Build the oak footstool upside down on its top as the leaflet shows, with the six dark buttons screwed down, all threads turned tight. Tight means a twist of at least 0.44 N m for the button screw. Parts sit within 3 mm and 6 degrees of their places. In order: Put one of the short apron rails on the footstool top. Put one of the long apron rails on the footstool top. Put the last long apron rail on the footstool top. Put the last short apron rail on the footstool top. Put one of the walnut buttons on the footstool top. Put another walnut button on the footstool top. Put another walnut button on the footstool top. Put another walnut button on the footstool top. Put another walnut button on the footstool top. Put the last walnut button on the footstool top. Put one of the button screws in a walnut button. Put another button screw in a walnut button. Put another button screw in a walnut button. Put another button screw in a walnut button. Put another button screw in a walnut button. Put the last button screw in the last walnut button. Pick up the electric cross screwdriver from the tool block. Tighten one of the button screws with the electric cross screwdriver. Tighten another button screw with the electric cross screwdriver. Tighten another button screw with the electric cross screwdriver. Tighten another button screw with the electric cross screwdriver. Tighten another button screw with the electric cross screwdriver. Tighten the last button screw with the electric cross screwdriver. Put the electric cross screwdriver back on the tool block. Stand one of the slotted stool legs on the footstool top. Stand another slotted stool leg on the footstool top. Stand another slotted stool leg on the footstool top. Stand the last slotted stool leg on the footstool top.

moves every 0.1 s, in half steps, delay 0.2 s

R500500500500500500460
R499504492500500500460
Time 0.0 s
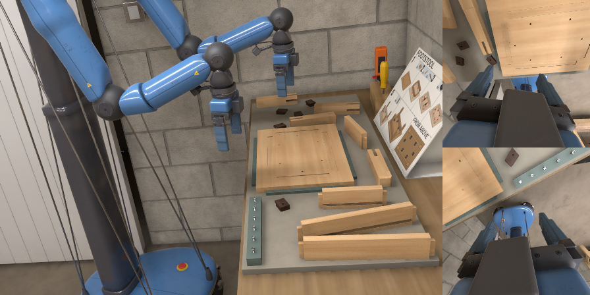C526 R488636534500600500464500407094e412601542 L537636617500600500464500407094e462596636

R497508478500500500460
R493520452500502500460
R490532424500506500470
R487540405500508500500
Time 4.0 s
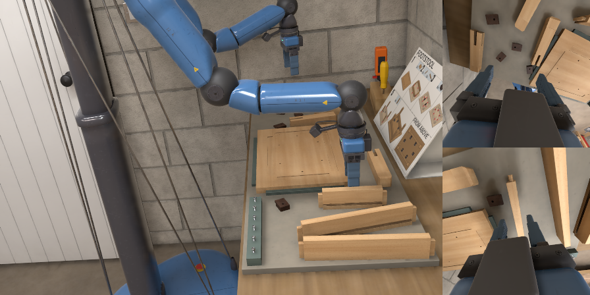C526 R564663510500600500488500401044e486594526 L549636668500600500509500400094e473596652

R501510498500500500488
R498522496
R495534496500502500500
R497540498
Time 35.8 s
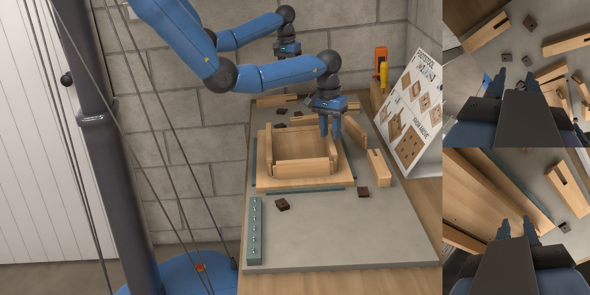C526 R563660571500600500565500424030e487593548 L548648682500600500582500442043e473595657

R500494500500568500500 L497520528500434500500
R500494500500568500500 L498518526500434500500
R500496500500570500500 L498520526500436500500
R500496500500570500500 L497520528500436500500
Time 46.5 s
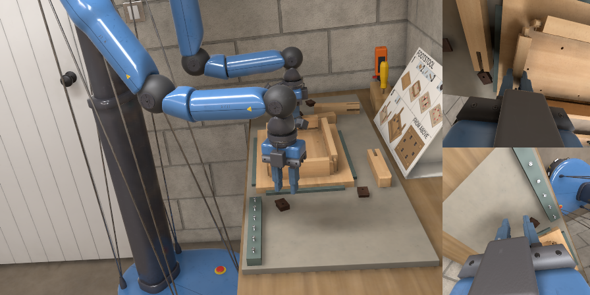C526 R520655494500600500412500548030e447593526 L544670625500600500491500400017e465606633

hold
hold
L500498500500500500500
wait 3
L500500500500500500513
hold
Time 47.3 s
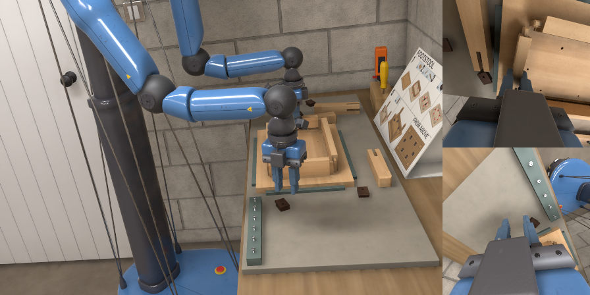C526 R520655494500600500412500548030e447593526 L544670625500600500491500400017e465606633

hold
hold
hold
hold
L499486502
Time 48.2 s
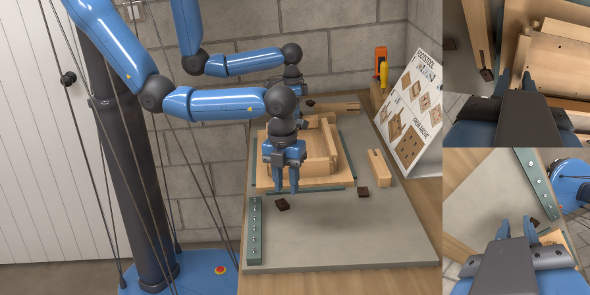C526 R520655494500600500412500548030e447593526 L544664626500600500493500400030e464606633

L458512586500452500500
L457542583500448500500
L466556567500452500500
L480552540500470500500
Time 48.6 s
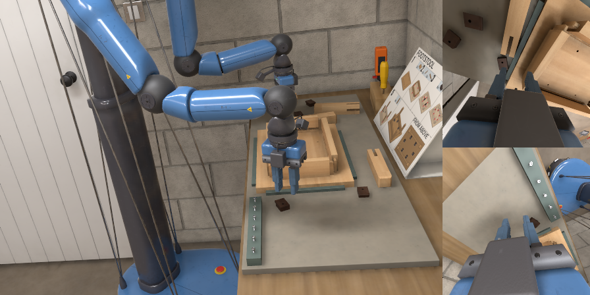C526 R520655494500600500412500548030e447593526 L536664642500600500523500403042e457605632

L491540516502488501500
L498522503
hold
L500500500501500498500
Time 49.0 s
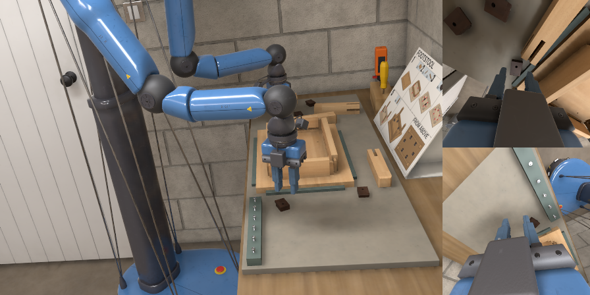C526 R520655494500600500412500548030e447593526 L533673647499600500537500407042e456605631

hold
hold
L500508500500498500500
L500516500
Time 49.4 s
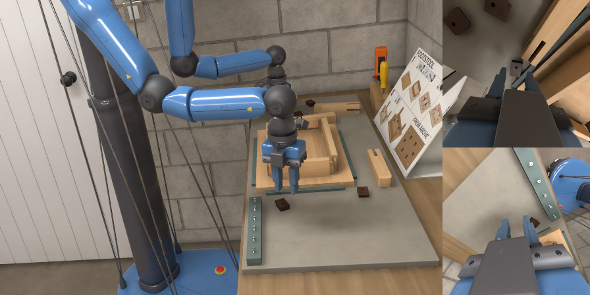C526 R520655494500600500412500548030e447593526 L533673647500600500537500407042e455605631

L500520500498498499500
L500520500
L499518502
L499516502
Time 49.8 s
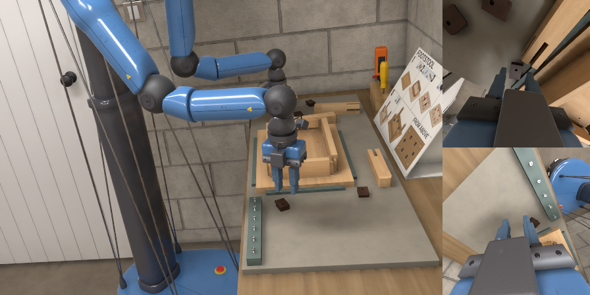C526 R520655494500600500412500548030e447593526 L533677647500600500538500408042e456605631

L500516500
L500516500
L500510500
hold
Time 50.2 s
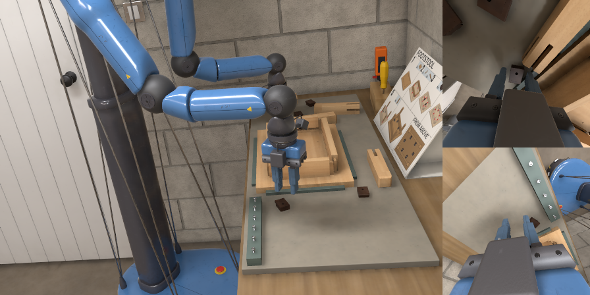C526 R520655494500600500412500548030e447593526 L533681647500600500538500408042e457605631

hold
L500500500500498500460
L500500500500498500460
L500500500500500500460
hold
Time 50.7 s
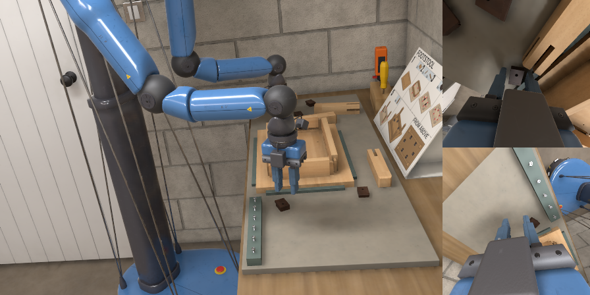C526 R520655494500600500412500548030e447593526 L533681647500600500539500408042e457605631

L500498500500500500472
hold
L500500500
hold
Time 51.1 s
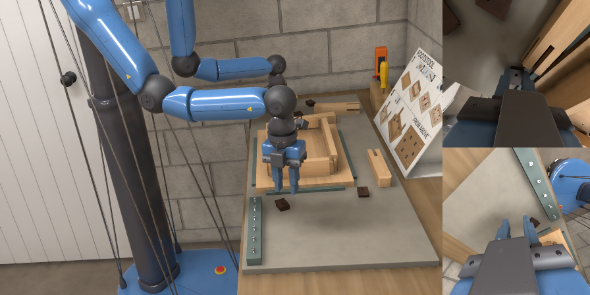C526 R520655494500600500412500548030e447593526 L533681647500600500539500408027e457605631

hold
L500484500
L500462500
L498434496
L497408490
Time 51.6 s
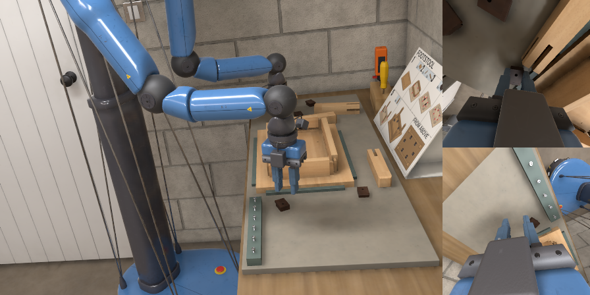C526 R520655494500600500412500548030e447593526 L533677647500600500539499408027e456605631

L497396475500502500500
L495398456500508500500
L492418428500522503500
L490444404500538503500
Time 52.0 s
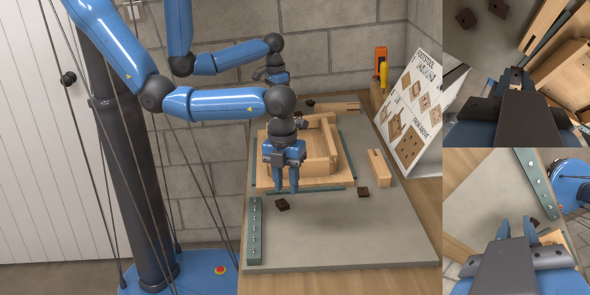C526 R520655494500600500412500548030e447593526 L532656642501600500536500407027e453605631

L488476390499546502500
L487504388497548500500
L487536395497540500500
L489564409499530502500
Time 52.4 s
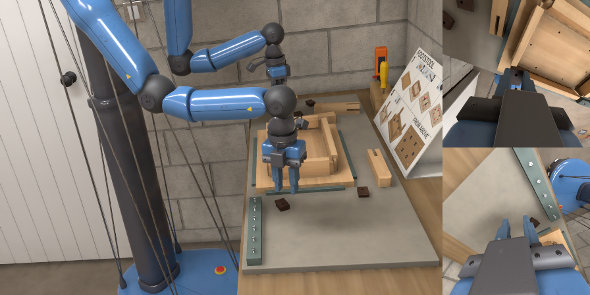C526 R520655494500600500412500548030e447593526 L530649619500600501505501400027e453605636

L493584437499516502500
L496592462498506499500
L499574482
L499546494
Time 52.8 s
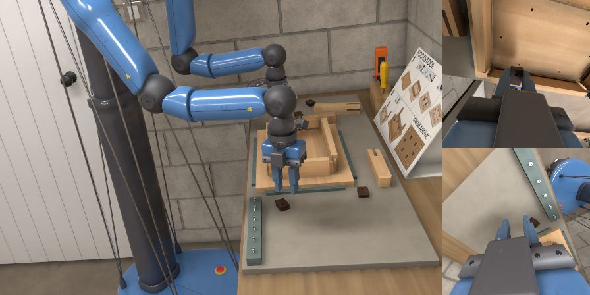C526 R520655494500600500412500548030e447593526 L528666605500600501491501400027e456605638

L498522499
hold
hold
L500500500
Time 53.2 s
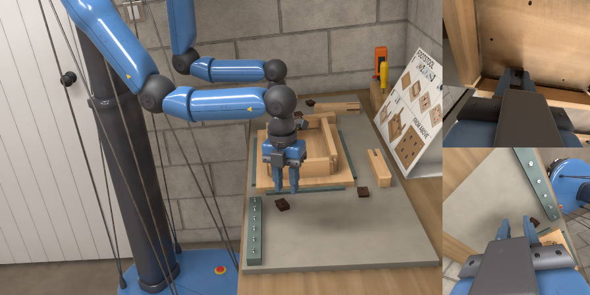C526 R520655494500600500412500548030e447593526 L528672604500600500491500400027e456605638

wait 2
L500510500
L500520500499500502500
L499520502
L497512500
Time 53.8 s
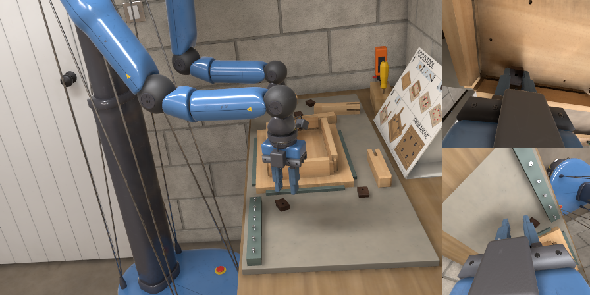C526 R520655494500600500412500548030e447593526 L528675604500600500491500400027e457605637

L494506501
L489502502
L486502502
L487502500
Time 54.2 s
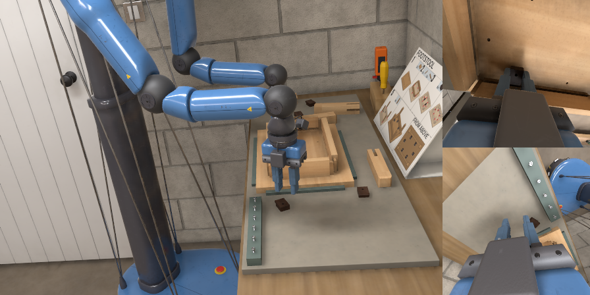C526 R520655494500600500412500548030e447593526 L527676604500600500491500400027e456605638

L492502501
hold
hold
L500500500500500500500
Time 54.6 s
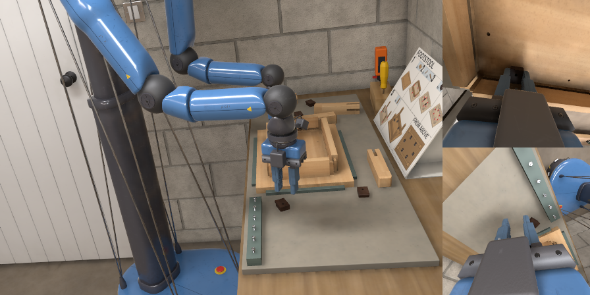C526 R520655494500600500412500548030e447593526 L526676604500600500491500400027e455605639

hold
hold
hold
L500500500500500500513
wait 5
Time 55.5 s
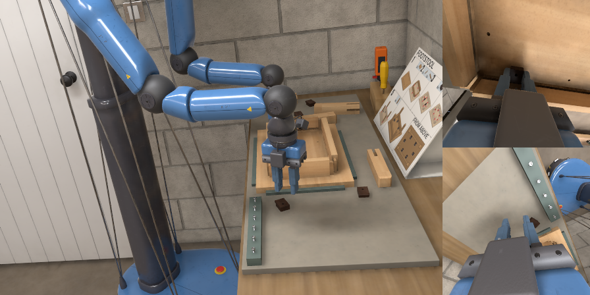C526 R520655494500600500412500548030e447593526 L526676604500600500491500400040e455605639

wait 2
R499510512500494500522 L499486502
R498522526500486500500 L499468504502498501500
R497532540500468500500 L505446516
R498540549500450500500 L516430532500492500500
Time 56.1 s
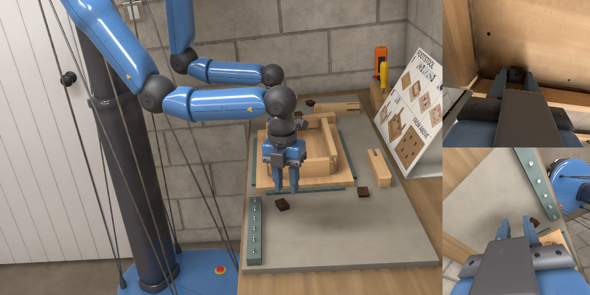C526 R520657496499600500411499545030e446594527 L526674604500600500491500400040e454605639

R496544552500440500500 L525438549500472500500
R497544553501436498500 L530452563500452500500
R497544550501436498500 L532464567500442500500
R498540549500442500500 L532470564500438500500
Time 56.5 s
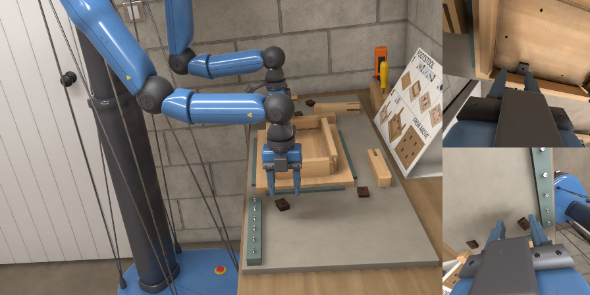C526 R519666507500600500400500508052e444596532 L530661613500600500506500400040e454605636

R499534542500462500500 L533474563502436501500
R498526529501480498500 L533476565502438501500
R498514516 L533478565501444498500
L528478562501452498500
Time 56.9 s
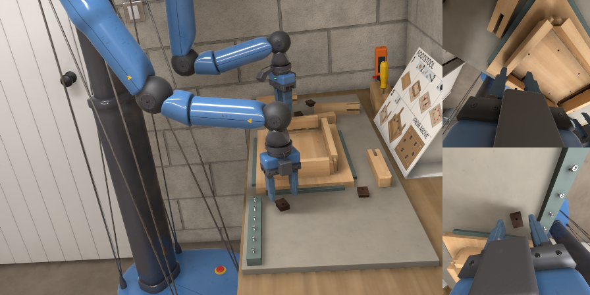C526 R519674517500600500404500472052e443597535 L537654627499600499552500414040e459605633

L521482549502470501500
L516488532502486501500
L509492517
hold
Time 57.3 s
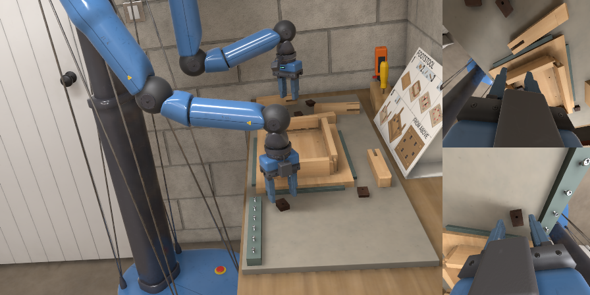C526 R519675518500600500405500470052e443597535 L543650639500600499575500434040e465606633

hold
hold
hold
R500516500500498500490
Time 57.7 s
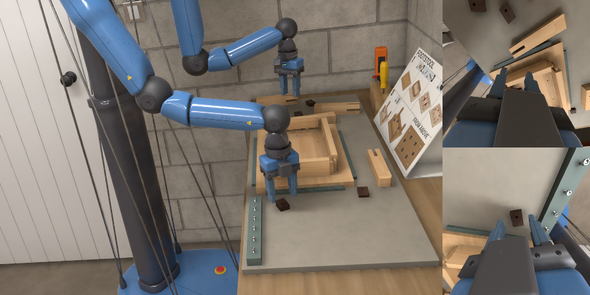C526 R519675518500600500405500470052e443597535 L543649641500600500576500435040e465606633

R498532499
R498536499
R500532500
R500520500
